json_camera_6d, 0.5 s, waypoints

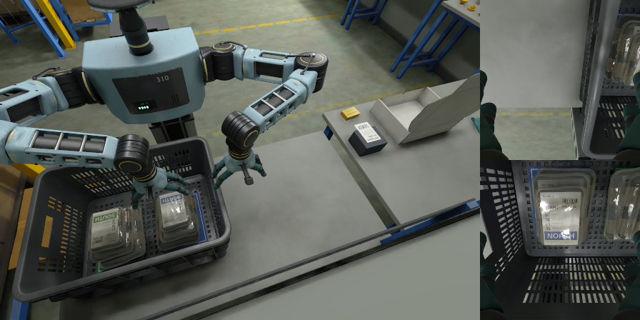R -242 105 690, -1 54 84, -96 24 -16, 112, tips 19 -76 125, 19 76 125, -19 76 125, -19 -76 125. L -4 48 704, -2 53 85, -96 24 -17, 112, tips 18 76 125, 19 -76 125, -19 -75 125, -19 76 125. Base. Camera 966, 2 -54 -84
{"right": {"position": [-0.242, 0.105, 0.690], "rotation": [0.285, 0.810, -0.513, -0.958, 0.236, -0.161], "gripper": 0.112, "thumb": [0.019, -0.076, 0.125], "index": [0.019, 0.076, 0.125], "middle": [-0.019, 0.076, 0.125], "ring": [-0.019, -0.076, 0.125]}, "left": {"position": [-0.004, 0.048, 0.704], "rotation": [0.293, 0.815, -0.501, -0.956, 0.237, -0.174], "gripper": 0.112, "thumb": [0.018, 0.076, 0.125], "index": [0.019, -0.076, 0.125], "middle": [-0.019, -0.075, 0.125], "ring": [-0.019, 0.076, 0.125]}, "base": [0.000, 0.000, 0.000]}

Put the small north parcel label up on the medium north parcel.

{"right": {"position": [-0.242, 0.103, 0.686], "rotation": [0.285, 0.812, -0.510, -0.958, 0.234, -0.163], "gripper": 0.112, "thumb": [0.019, -0.076, 0.124], "index": [0.019, 0.076, 0.125], "middle": [-0.019, 0.077, 0.125], "ring": [-0.019, -0.076, 0.125]}, "left": {"position": [-0.004, 0.048, 0.704], "rotation": [0.293, 0.815, -0.501, -0.956, 0.236, -0.174], "gripper": 0.112, "thumb": [0.018, 0.076, 0.125], "index": [0.019, -0.076, 0.125], "middle": [-0.019, -0.075, 0.125], "ring": [-0.019, 0.077, 0.125]}, "base": [0.000, 0.000, 0.000]}
